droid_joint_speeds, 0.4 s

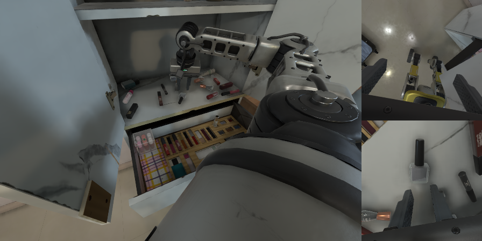R joints 86 85 -80 107 -101 89 72, 410 -461 1019, 19 -16 -97, 77 64 5, 29. L joints 139 36 -102 89 -50 107 -120, 385 165 1270, 0 -2 -100, 9 -100 2, 110. Torso joints 438. Base. Head -50 45. Camera 92 -62 1313, 45 -54 -71, -77 -64 0

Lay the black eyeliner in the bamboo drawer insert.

[0.09, -0.57, -0.21, -0.58, -0.17, -0.30, -0.68, 0.74, 0.00, 0.01, 0.00, 0.01, 0.00, -0.01, 0.01, 0.00, 0.003, 0.000, 0.000, 0.000, 0.00, 0.00]
